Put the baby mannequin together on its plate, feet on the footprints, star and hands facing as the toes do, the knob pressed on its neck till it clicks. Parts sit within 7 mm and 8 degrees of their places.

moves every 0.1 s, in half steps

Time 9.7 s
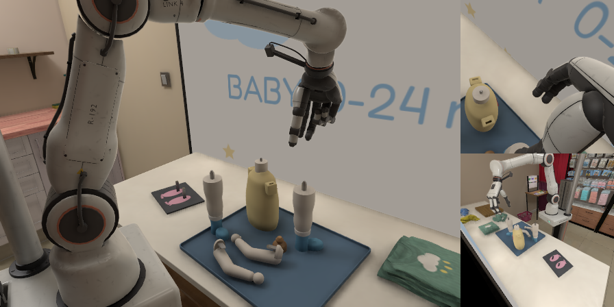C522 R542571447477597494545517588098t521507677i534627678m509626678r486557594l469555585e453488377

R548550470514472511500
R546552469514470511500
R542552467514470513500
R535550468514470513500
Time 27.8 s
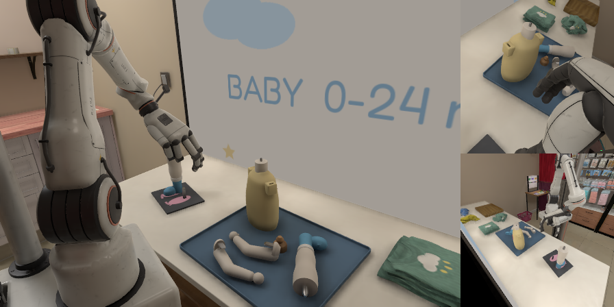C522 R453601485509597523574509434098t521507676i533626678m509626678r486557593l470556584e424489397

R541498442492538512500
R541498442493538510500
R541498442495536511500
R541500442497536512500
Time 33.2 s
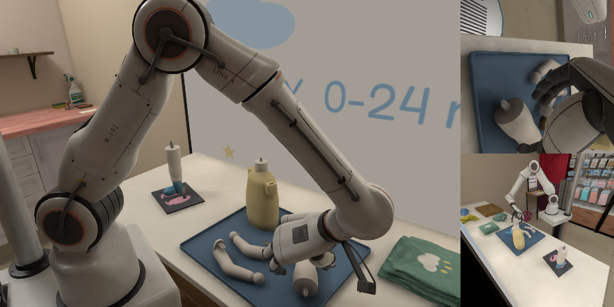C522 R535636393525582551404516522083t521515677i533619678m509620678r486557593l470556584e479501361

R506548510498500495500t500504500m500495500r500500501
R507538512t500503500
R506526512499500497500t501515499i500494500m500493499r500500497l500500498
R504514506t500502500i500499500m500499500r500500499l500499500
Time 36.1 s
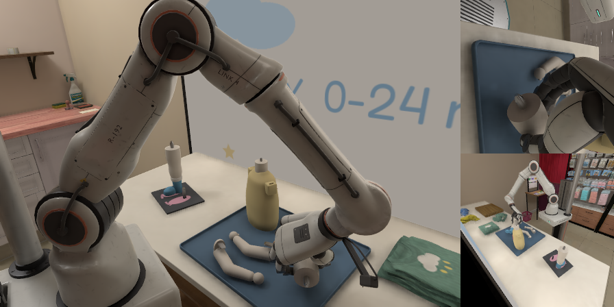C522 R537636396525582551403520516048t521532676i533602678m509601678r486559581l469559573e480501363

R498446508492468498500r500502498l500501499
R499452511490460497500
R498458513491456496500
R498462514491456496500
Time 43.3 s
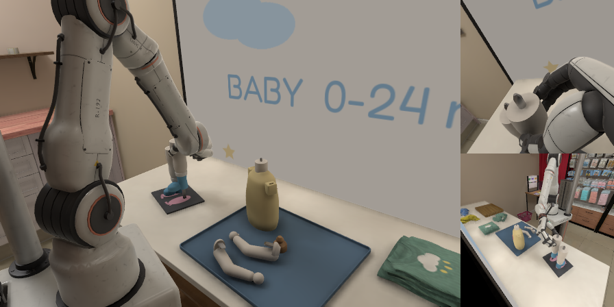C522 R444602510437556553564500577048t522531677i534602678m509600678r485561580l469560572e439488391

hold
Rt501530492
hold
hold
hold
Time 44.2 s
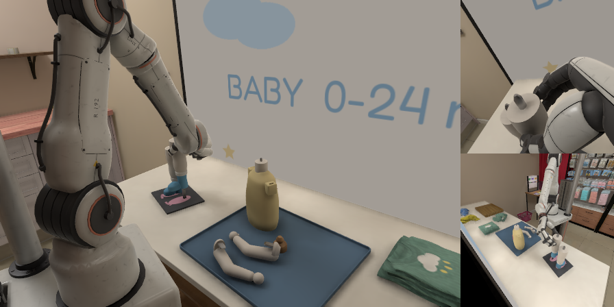C522 R444601510437557553565501576048t521532676i534602678m509601678r485561580l469560572e438488390

R502504496
R502508496
R502510496
R501510498
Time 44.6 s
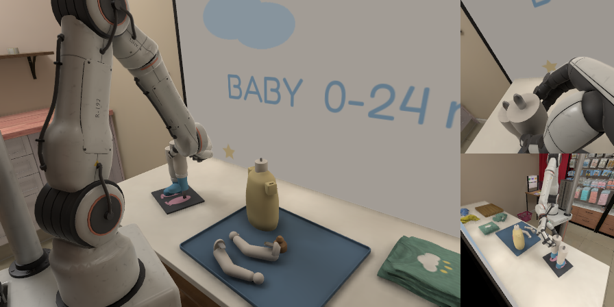C522 R444603510437557553565501576048t521532676i534602678m509601678r485561580l469560572e439488391

R501508498
R499508497
R499510497
R499510497
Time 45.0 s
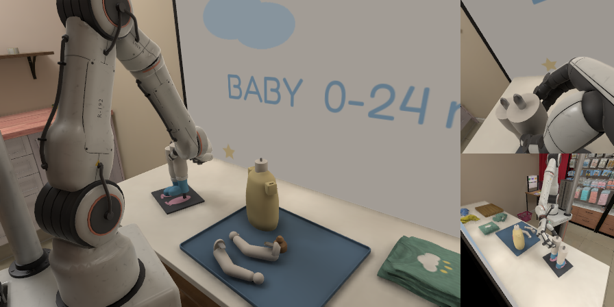C522 R444605510437557553565501576048t521532676i534602678m509601678r485561580l469560572e440489393

R501508498
R502508496
R502508496
R501508498
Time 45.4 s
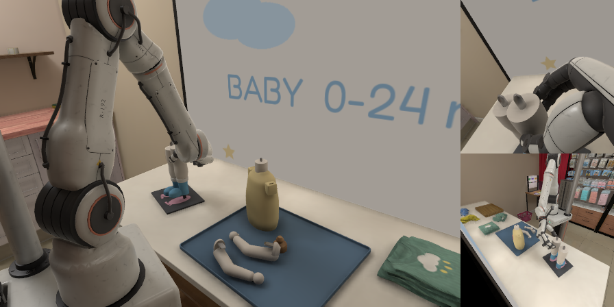C522 R444608510437557553565501576048t521532676i534602678m509601678r485561580l469560572e441490395

R501508498
R499510497
R499510497
R499508497
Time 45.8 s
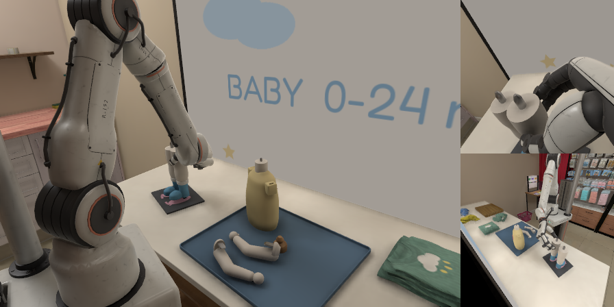C522 R444610510437557553565501576048t521532676i534602678m509601678r485561580l469560572e442491398

R501508498
R501510498
R501510498
R499510497
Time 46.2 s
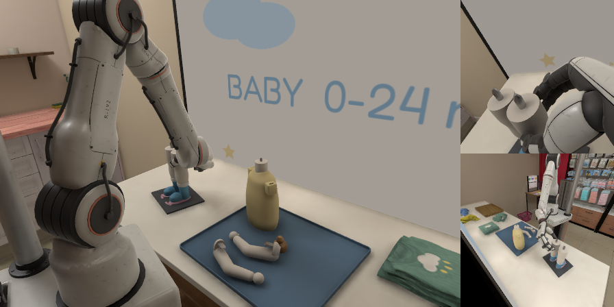C522 R444613510437557553565501576048t521531676i534602678m509601678r485561580l469560572e443492399

R499510497
R499508497
R499510497
R499498497
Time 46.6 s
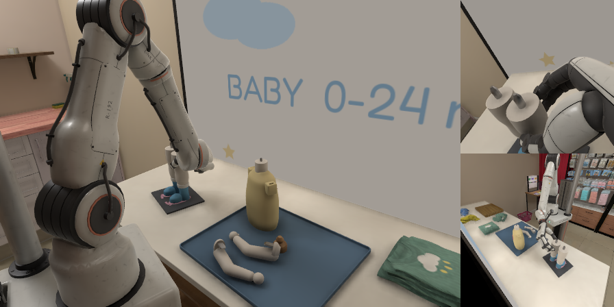C522 R444614510437556554565500576048t523531676i534602678m509600678r485561580l469560572e443493401

R499496497
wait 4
Rt501518496i499491498m500491497
R499496497t500503500i500498500m500498500
Rt500499500i500501500m500501500
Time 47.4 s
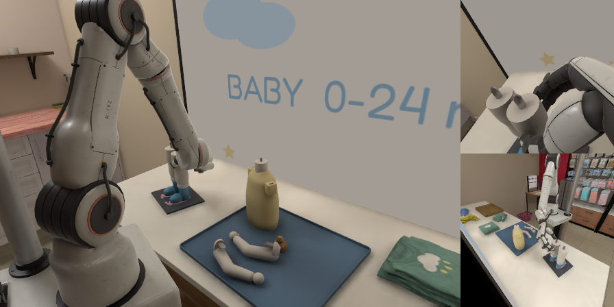C522 R444614510437557553565501576049t522531676i534602678m509601678r485561580l469560572e443492400

Rt500499500i500502500m500502500
Rt500499500i500502500m500502500
R502496496t500498500i500503500m500502500
R510488489t501493500i500507500m500507500r500499502l501498503
R520478481t500489500i500512500m500512500r501495505l500498504
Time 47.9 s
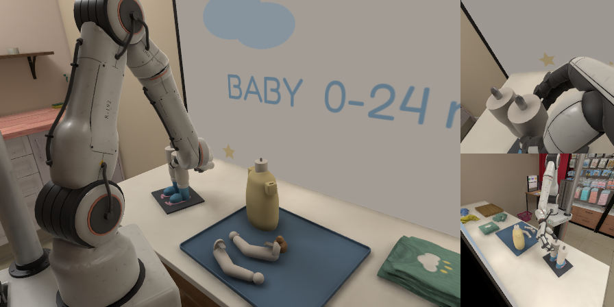C522 R445613509437557553565501576059t521526677i534607678m509605678r485560580l469559573e443492399

R532472475500498500500t500488500i500511500m500513500r500497508l501497508
R541470475499494497500r500499505l500499505
R546470482498488495500r500500504l501500504
R547474489498482495500t500499500r500500503l501500502
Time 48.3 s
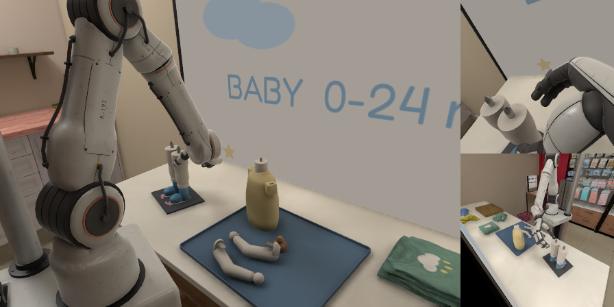C522 R453607505436558550561500579082t521515677i534618678m509618678r486557588l469557580e444490393

R549476495498478495500r500500503l501500502
R553478497499476493500r500500503l500500502
R555476497498474490500r500500503l500500502
R556476494498472490500r500500503
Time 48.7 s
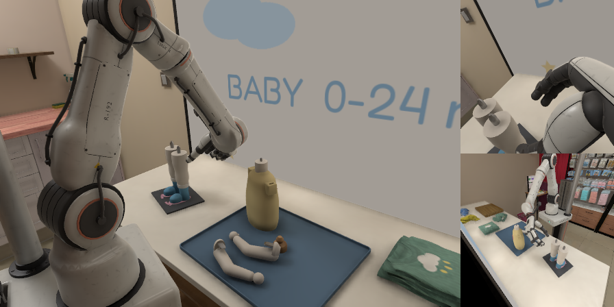C522 R464602504431562538546498589082t521514677i534618678m509618678r486557592l469557583e450491394

R561472494498470490500l501499501
R564472491499468488500l501499501
R569468486499466488500
R571466481499466488500
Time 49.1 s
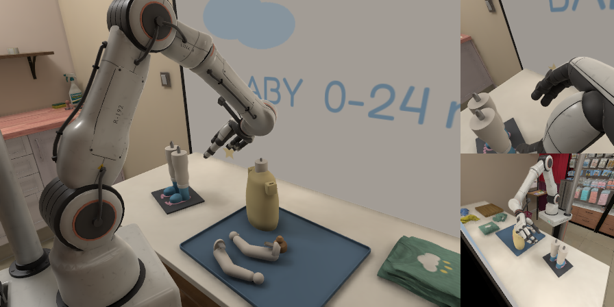C522 R478596502430568520524496597082t521514677i534618678m509618678r486557594l470556584e459496397

R576464477500466487500
R575462474501466485500
R572462470501466485500
R572462466501466485500
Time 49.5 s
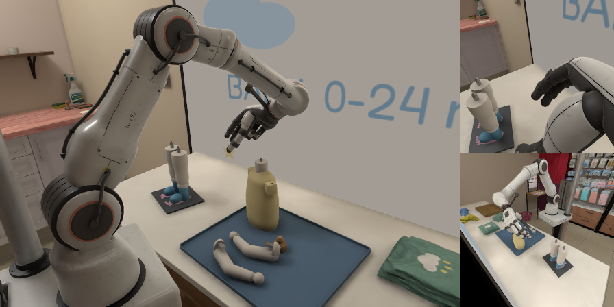C522 R495589495435576503498494600082t521514677i534618678m509618678r486557594l470556584e468502400

R568466464500466487500
R563470466500466487500
R559476469502466487500
R553480472502466487500
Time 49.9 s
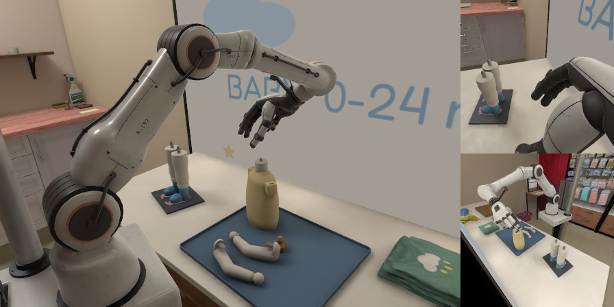C522 R508584488444582490476495597082t521514677i534618678m509618678r486557594l470556584e478510403

R548486474502466487500
R543490476503466490500
R539496479503466490500
R534502481503466490500
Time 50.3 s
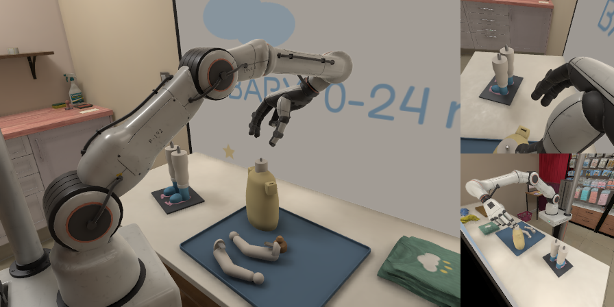C522 R521582482457588478450497587082t521514677i534618678m509618678r486557594l470556584e486522408

R526506484502468492500
R520512485501472494500
R511516487502480496500
R503518488501486498500
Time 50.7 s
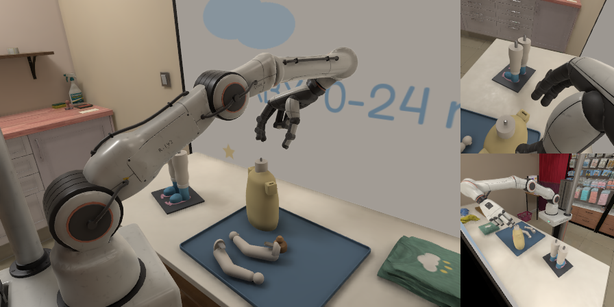C522 R527584478467590473434499575082t521514677i534618678m509618678r486557594l470556584e491533412

R497512492501492498500
hold
hold
hold
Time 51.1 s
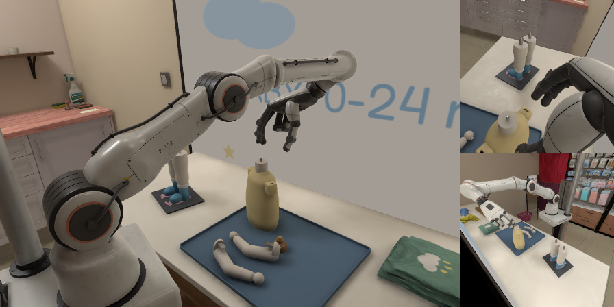C522 R527586478469591472432499573082t521514677i534618678m509618678r486557594l470556584e491533412

hold
hold
R498498495
hold
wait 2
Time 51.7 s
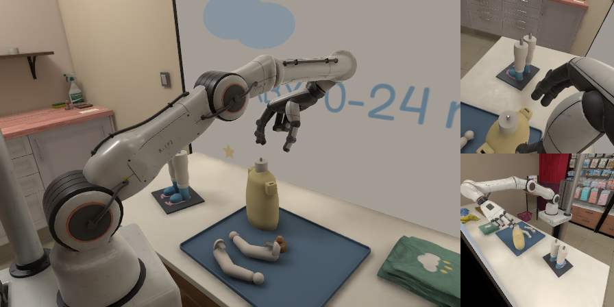C522 R527586477469591472432499573082t521514677i534618678m509618678r486557594l470556584e491533412

R489506490t500505500i500495500m500495500
R479514483
R472520480t500505500i500495500m500495500
R470526479500500500500t500504500i500495500m500495500
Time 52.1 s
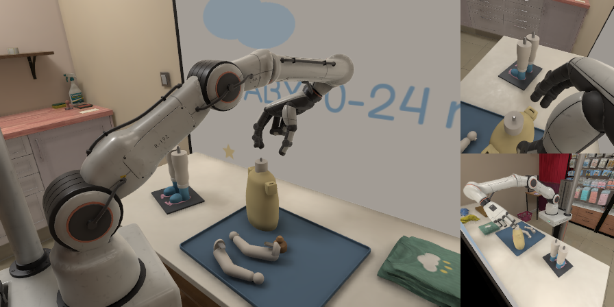C522 R524589475469591472432499573073t521519677i534613678m509613678r486557594l470556584e487526410

R469536476t500504500i500495500m500495500
R468540474t500504500i500495500m500495500
R476534477t500504500i500495500m500495500
R484526483500498500500t500504500i500495500m500495500
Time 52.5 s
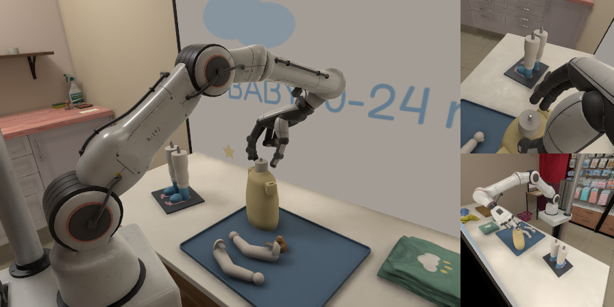C522 R518597470468591471432499573062t521524677i534607678m509607678r486557594l470556584e483518407

R491514491t500504500i500495500m500495500
Rt500504500i500495500m500495500
Rt500505500i500494500m500495500
Rt500505500i500495500m500495500
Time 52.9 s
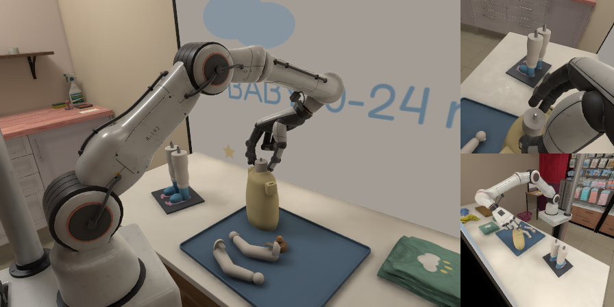C522 R517599469469590471431499572050t522529677i534600678m509600678r486557594l470556584e483518407

Rt500505500i500494500m500495500
Rt500505500i500494500m500495500
Rt500505500i500494500m500495500
Rt500505500i500494500m500495500
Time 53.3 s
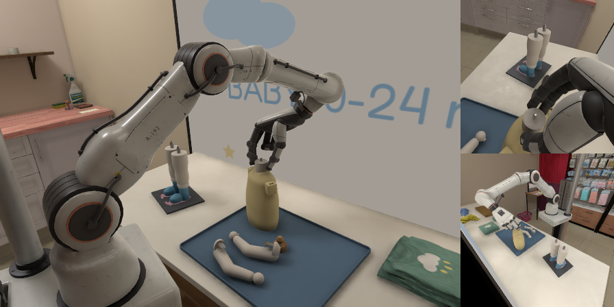C522 R516599469469590471431499572037t522535677i534593678m509594678r486557594l470556584e483518407

Rt500505500i500500499m500500499
Rt500507499i499496499m500497499r500500499
Rt501519495i498490497m500491496r500501496l500501497
Rt502529491i498483495m499484494r500500496l501500496
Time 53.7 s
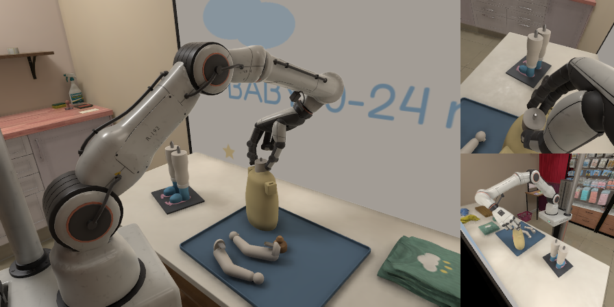C522 R516599469469590471431499572034t522538677i534592678m509594678r486557592l470556584e483518407

Rt503531490i498483495m499484494r500500496l501501496
Rt503531490i497482495m499483494r500500496l501501496
Rr500500496
Rr500501496l500501497
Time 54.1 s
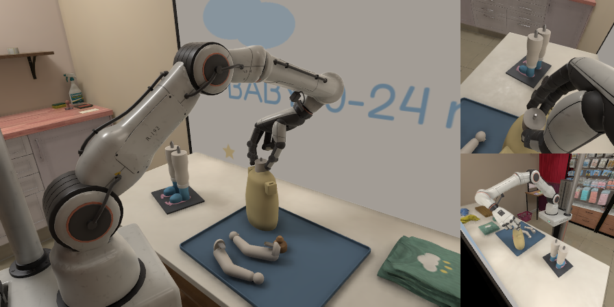C522 R516599469468590471431499572032t522539677i534591678m508593678r486557587l470557579e483518407

R499496497r500501496l500501497
R499484497
R499466497500502500500t503532490r499501496l500501497
R493450501500508500500
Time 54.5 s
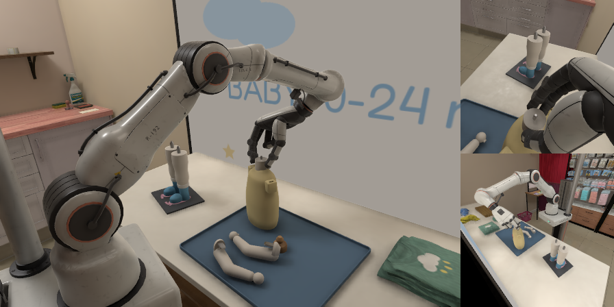C522 R517598469468590471431499573032t521538677i533591678m508592678r486558583l470558575e482517406

R485444504500516500500
R478440509501526498500r500502498l500501499
R472436511501532498500
R468436511501536498500
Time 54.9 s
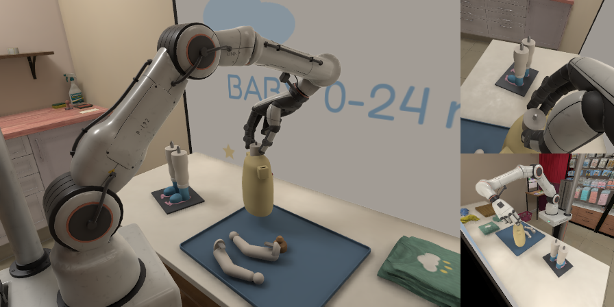C522 R513586471465591476443500582032t521538677i533591678m508592678r486560580l469560573e475507401

R468440511500538500500
R468442511500538500500
R470444512501536498500
R467442513503536499500
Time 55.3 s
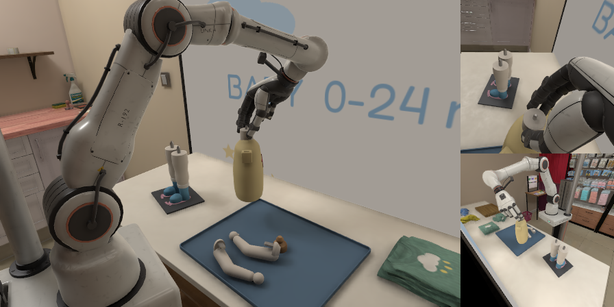C522 R505572476459590487471501596032t521538677i533591678m508592678r486560580l469560573e463496392

R466444510501536498500
R466446510501536498500
R466448510501536498500
R466448510501538498500
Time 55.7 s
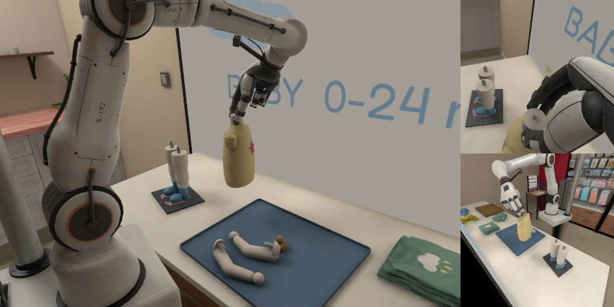C522 R498561479458591498498501600032t521538677i533591678m508592678r486560580l469560573e450488384

R466448510501538498500
R466448510501536498500
R466450510501536498500
R467452509501534498500
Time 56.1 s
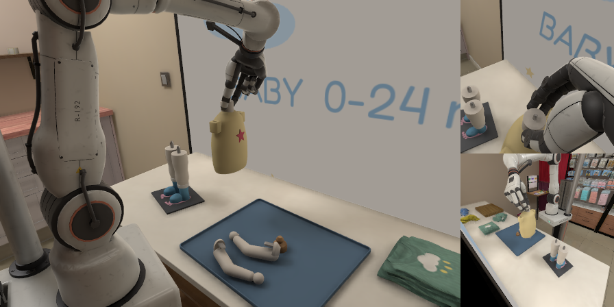C522 R491551483460591510526501596032t521538677i533591678m508592678r486560580l469560573e436484374

R467456509499532497500
R470458508498532499500
R471460508500530500500
R474464508501528498500
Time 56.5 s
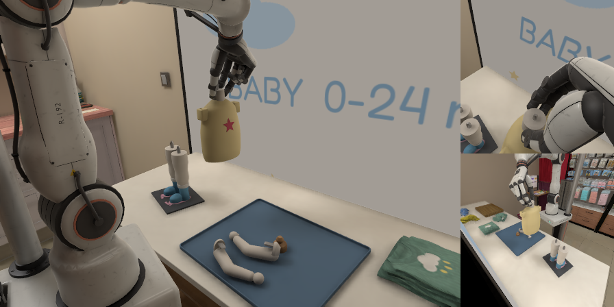C522 R484542486464591518549502587032t521538677i533591678m508592678r486560580l469560573e426483365

R475466506500528500500
R476468504500526500500
R475470506500524500500
R475472506500524500500
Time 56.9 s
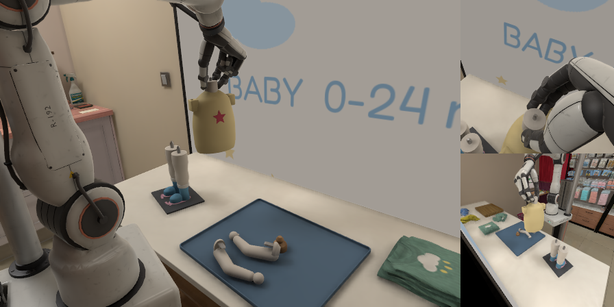C522 R479536488468591525565502576032t521538677i533591678m508592678r486560580l469560573e421484359

R476474504498524499500
R476474504498524499500
R476474504500524500500
R478476505500524500500
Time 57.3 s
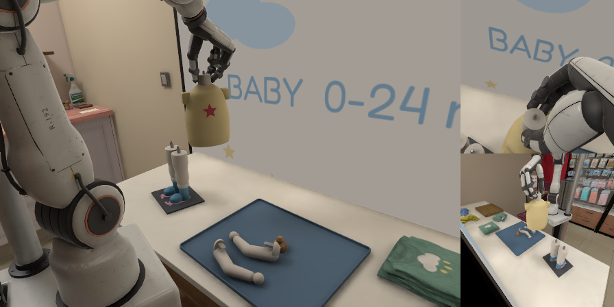C522 R474531489474592530578502562032t521538677i533591678m508592678r486560580l469560573e420484354

R475478506500524500500
R473478505500526500500
R471480504500526500500
R469482505499528502500
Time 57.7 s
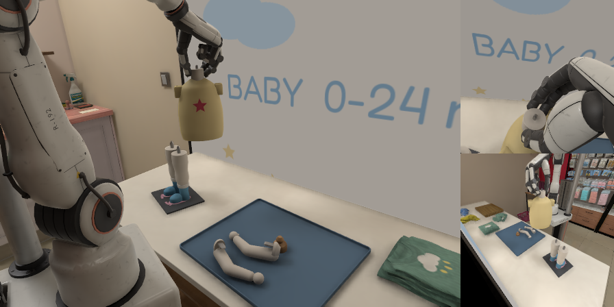C522 R468527491480592535589502546032t521538677i533591678m508592678r486560580l469560573e421484352

R467484509499530502500
R464486509499534502500
R460488510499536502500
R455492510500536500500
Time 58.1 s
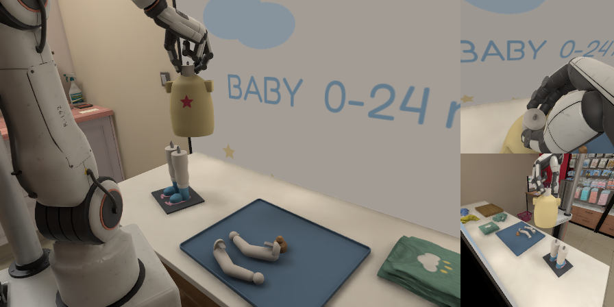C522 R462525493488592538597502525032t521538677i533591678m508592678r486560580l469560573e425484355

R455498510500536500500
R455504511499534502500
R452508512499534502500
R449514513499536502500
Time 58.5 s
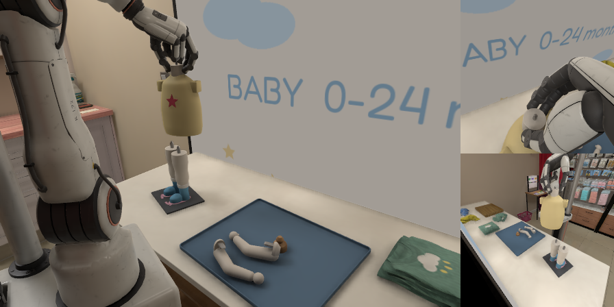C522 R451525496501591541600501494032t521538677i533591678m508592678r486560580l469560573e426483365

R449518513499536502500
R448520515499536502500
R447522517499536502500
R447526517499536502500
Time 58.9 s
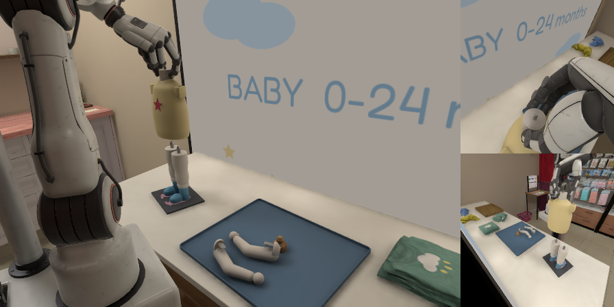C522 R442528499512591540595501470032t521538677i533591678m508592678r486560580l469560573e423484380

R447528517499536502500
R450528516499532502500
R455528514497528501500
R468526511497520501500
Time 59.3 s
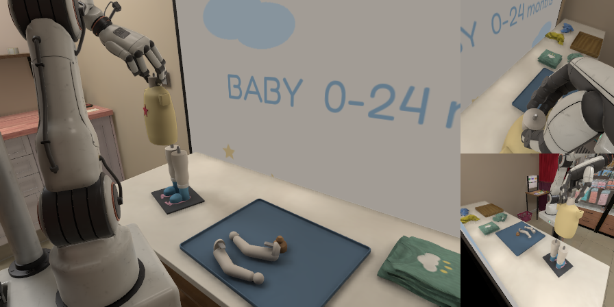C522 R430534503523590536583501444032t521538677i533591678m508592678r486560580l469560573e416489396

R479520507499514502500t502532489r499501499
R491510500
hold
R502500496
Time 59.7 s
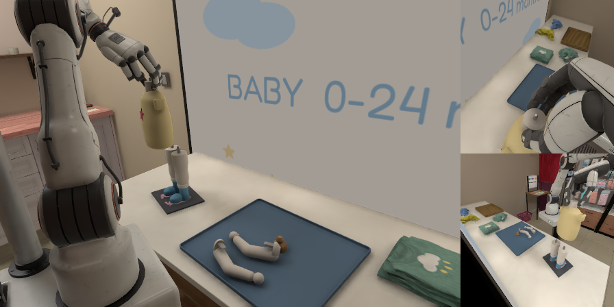C522 R427537504525591534579501439032t521538676i533591678m508592678r485561579l469560573e414491401

hold
hold
hold
R504496497
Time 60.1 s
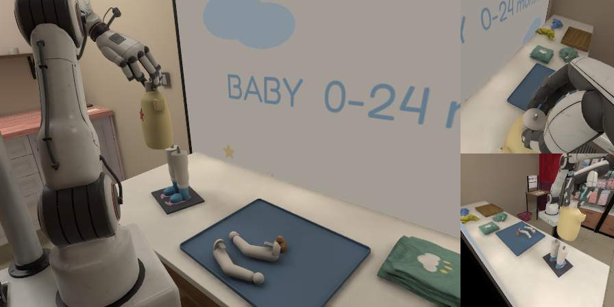C522 R427537504525591534579501439032t521538676i533591678m508592678r485561579l469560573e414491401

hold
R504496497
hold
hold
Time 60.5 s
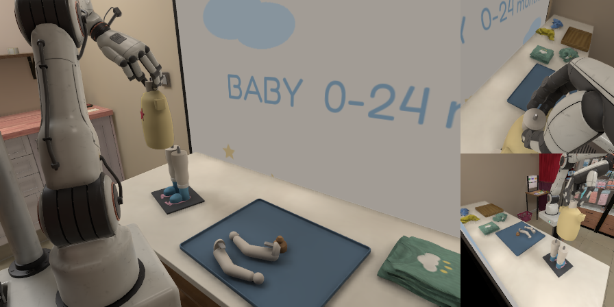C522 R428537505525591534579501439032t521538676i533591678m508592678r485561579l469560573e415491401

R508498506
R515498516
R525500527
R531498537500502500500
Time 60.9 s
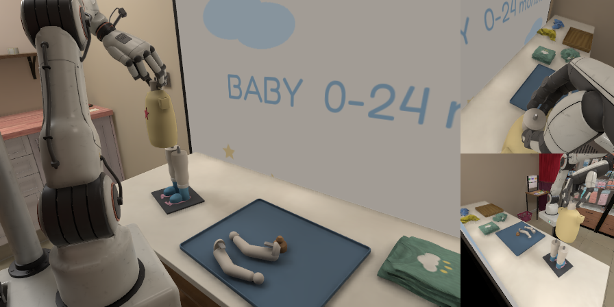C522 R431538509525591533579501439032t521538676i533591678m508592678r485561579l469560573e415493404

R534502541
R532506540501500498500
R525508527
R515508516
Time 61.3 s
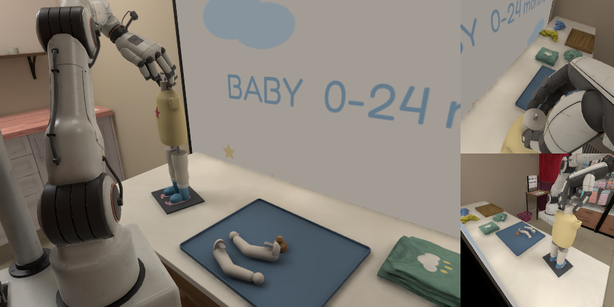C522 R437540517526591532579500438032t521538676i533591678m508592678r485561579l469560573e415498413

R506504505
R501498498500500500500
hold
hold
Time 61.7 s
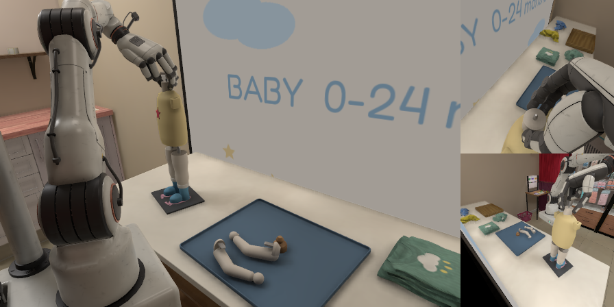C522 R438540518526591532579500438032t521538676i533591678m508592678r485561579l469560573e415498413

hold
hold
hold
hold
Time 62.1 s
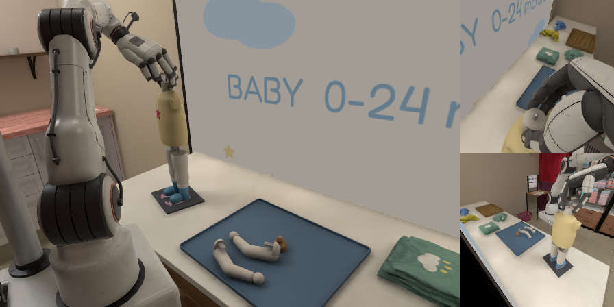C522 R438540518526591532579500438032t521538676i533591678m508592678r485561579l469560573e415498413

R500496496
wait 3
R501500498
R501504498
R502508496t504532490i498482494r500501500
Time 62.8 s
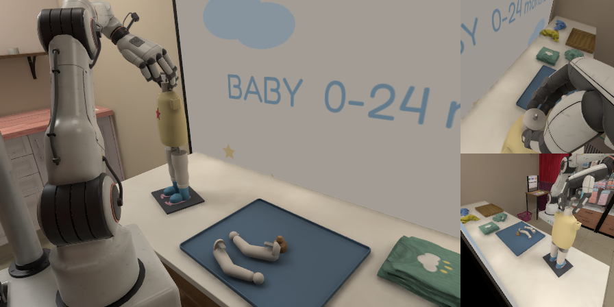C522 R438541518526591532579500438032t521538676i533591678m508592678r485561579l469560573e415498413

R500508496
R500508496
R499508497
R501508498
